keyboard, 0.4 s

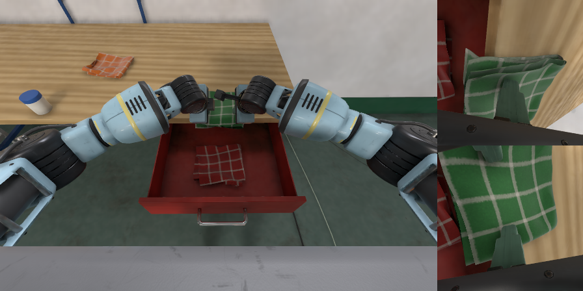R 62 457 472, -17 80 58, -2 -59 81, 0. L -44 457 473, 16 80 57, 1 -58 81, 0. Base. Head 0 55. Camera 1276, 0 82 57, 100 0 0

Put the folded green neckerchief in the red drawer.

R> d1 r24 s18 i6 L> a1 r23 s17 i6 j1
